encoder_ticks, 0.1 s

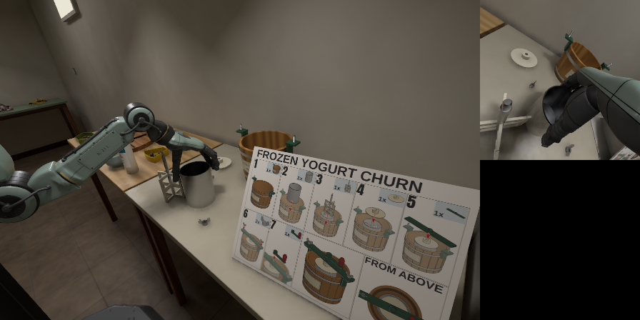R joints -7 0 116 1 -80 -2, 558 87 125, 0 0 -100, 99 17 0, 115, tips 20 -13 148, 27 125 149, 5 126 150, -16 126 146. Torso joints 728. Base. Camera 473 -618 505, 31 83 -46, 91 -39 -10
1963,2053,3368,2063,1143,2025,115,20,-13,148,27,125,149,5,126,150,-16,126,146,728,0,0,2048

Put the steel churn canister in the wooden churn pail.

1963,2053,3369,2063,1144,2025,108,20,-5,149,27,118,150,5,121,150,-16,122,146,728,0,0,2048
